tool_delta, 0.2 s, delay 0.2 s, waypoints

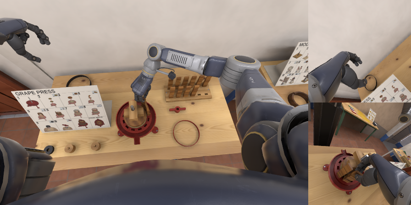R -54 609 306, -4 100 -5, -64 -7 -77, 5, tips 15 36 124, 24 56 125, 7 56 125, -10 43 56, -22 41 51. L -375 329 344, 2 98 17, -12 17 -98, 52, tips 15 -13 124, 24 -80 126, 6 -80 125, -10 -40 66, -21 -39 60. Base. Head -5 65. Camera 844, 0 91 42, 100 0 0

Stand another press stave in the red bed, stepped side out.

R500499508500500500495t501518493i498491497m499491495r500500500l500500500 L501500500500500500501t500500500i500500500m500500500r500500499l500500500 B500500500
